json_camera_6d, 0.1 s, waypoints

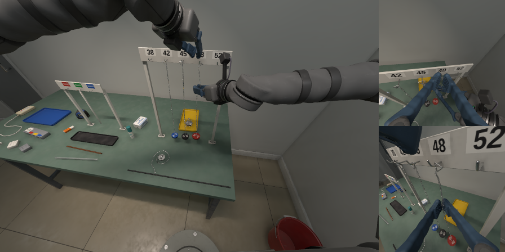R 35 -155 529, -47 -28 84, 86 -35 37, 2. L 21 -247 420, 39 -10 92, 88 32 -34, 6. Camera 631, 0 -72 -69
{"right": {"position": [0.035, -0.155, 0.529], "rotation": [-0.190, -0.895, -0.403, 0.860, -0.350, 0.371], "gripper": 0.002}, "left": {"position": [0.021, -0.247, 0.420], "rotation": [0.261, -0.942, -0.213, 0.885, 0.321, -0.337], "gripper": 0.006}}

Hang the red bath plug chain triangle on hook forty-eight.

{"right": {"position": [0.035, -0.143, 0.541], "rotation": [-0.190, -0.896, -0.401, 0.865, -0.346, 0.364], "gripper": 0.000}, "left": {"position": [-0.005, -0.226, 0.392], "rotation": [0.262, -0.942, -0.210, 0.885, 0.321, -0.337], "gripper": 0.008}}
